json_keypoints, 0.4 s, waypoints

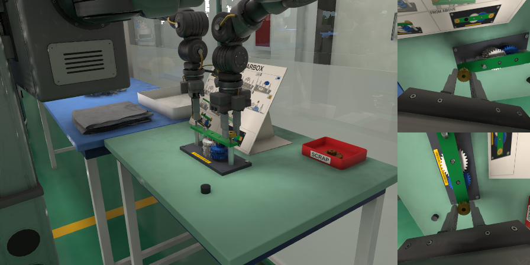R 439 -139 911, 0 0 -100, 100 -9 0, 28. L 455 50 922, 0 0 -100, -49 -87 0, 28. Base. Camera -143 -775 1220, 56 76 -33, 80 -60 -5
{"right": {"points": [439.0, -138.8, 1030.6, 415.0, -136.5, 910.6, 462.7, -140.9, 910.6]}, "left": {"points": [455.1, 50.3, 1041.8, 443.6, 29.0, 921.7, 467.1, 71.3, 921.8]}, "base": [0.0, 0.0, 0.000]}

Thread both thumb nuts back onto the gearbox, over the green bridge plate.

{"right": {"points": [438.9, -138.6, 1030.8, 428.8, -137.6, 910.8, 448.9, -139.4, 910.8]}, "left": {"points": [454.9, 50.4, 1037.9, 450.3, 41.6, 917.9, 460.0, 59.0, 917.9]}, "base": [0.2, 0.0, 0.000]}
